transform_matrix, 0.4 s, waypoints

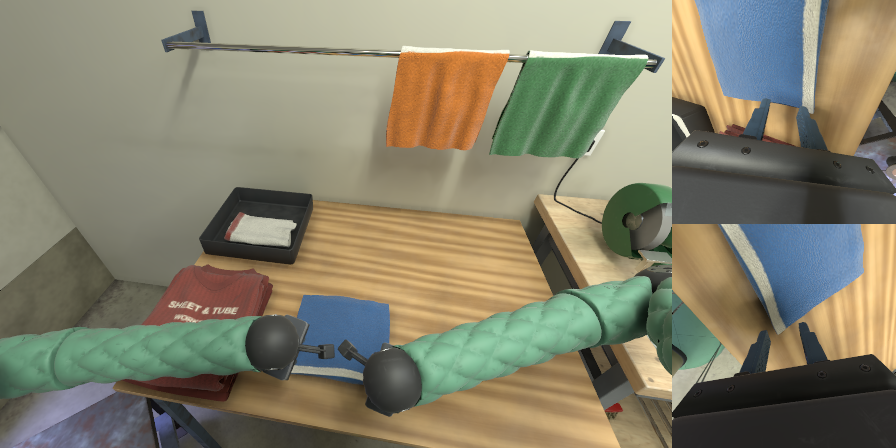R 417 -98 861, 39 -7 -92, 86 -34 39, 41. L 477 91 861, 39 -7 -92, -85 35 -39, 38. Base. Head 0 41. Camera 144 1 1532, 75 0 -66, 0 -100 0
right matrix: 0.343 0.856 0.388 0.417 0.937 -0.343 -0.072 -0.098 0.071 0.388 -0.919 0.861; gripper: 0.041
left matrix: -0.347 -0.851 0.394 0.477 -0.935 0.347 -0.073 0.091 -0.075 -0.394 -0.916 0.861; gripper: 0.038
base: 0.000 0.000 0.000
head: 0.002 0.716

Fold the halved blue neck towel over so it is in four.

right matrix: 0.627 0.742 0.238 0.429 0.769 -0.637 -0.040 -0.083 0.122 0.208 -0.970 0.870; gripper: 0.044
left matrix: -0.629 -0.740 0.239 0.550 -0.769 0.638 -0.044 0.063 -0.120 -0.211 -0.970 0.871; gripper: 0.044
head: 0.005 0.717
